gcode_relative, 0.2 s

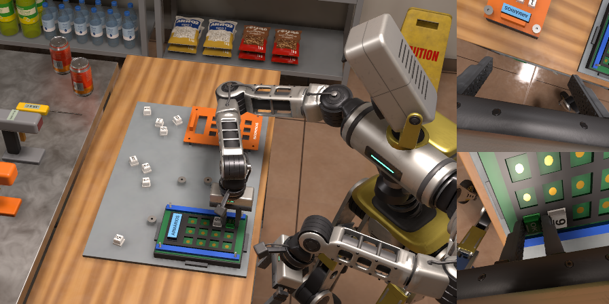R 390 -235 58, 0 0 -100, 70 -71 0, 25. L 540 64 234, 33 -27 -90, -64 -77 0, 110. Base. Camera 1146 654 1472, -45 -55 -70, -79 61 3

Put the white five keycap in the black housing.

T1 G91 G1 X2.6 Y-1.1 Z17.7 A0.1 B-0.2 C-1.0 S25.0
